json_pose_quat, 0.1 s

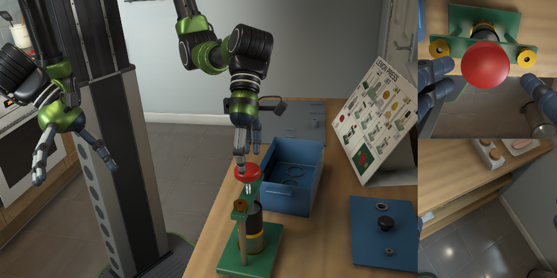R 456 -357 332, 67 -24 -71, 1 -95 32, 126, tips 0 -75 146, 12 74 147, -12 74 147. L 617 -56 275, 2 -3 -100, 46 -89 4, 64, tips 0 41 146, 12 -40 146, -12 -40 146. Base. Camera 1102 -579 707, -67 58 -47, 69 72 -9
{"right": {"position": [0.456, -0.357, 0.332], "rotation": [0.151, 0.922, 0.061, 0.351], "gripper": 0.126, "thumb": [0.000, -0.075, 0.146], "index": [0.012, 0.074, 0.147], "middle": [-0.012, 0.074, 0.147]}, "left": {"position": [0.617, -0.056, 0.275], "rotation": [0.017, 0.971, 0.238, 0.007], "gripper": 0.064, "thumb": [0.000, 0.041, 0.146], "index": [0.012, -0.040, 0.146], "middle": [-0.012, -0.040, 0.146]}, "base": [0.000, 0.000, 0.000]}

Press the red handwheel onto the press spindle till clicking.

{"right": {"position": [0.455, -0.357, 0.332]}, "left": {"position": [0.597, -0.047, 0.285], "rotation": [0.036, 0.967, 0.241, 0.076]}}
